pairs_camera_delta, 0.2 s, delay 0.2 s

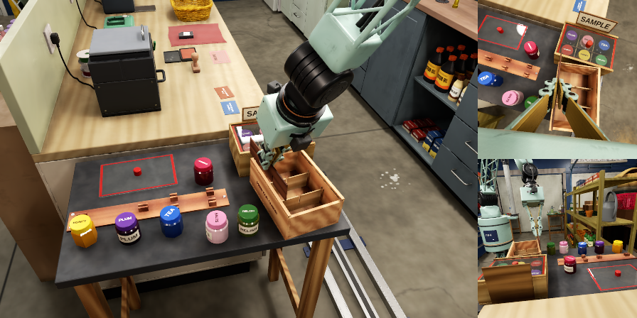R 72 3 897, -17 42 89, 93 -24 29, 2. Base. Camera 740, 0 -76 -64

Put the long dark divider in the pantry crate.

position x=+67 y=+0 z=+9 rotation rx=+2.0 ry=+9.7 rz=+8.6 grip=-2 | base forward=+0 left=+0 turn_left=+0.0
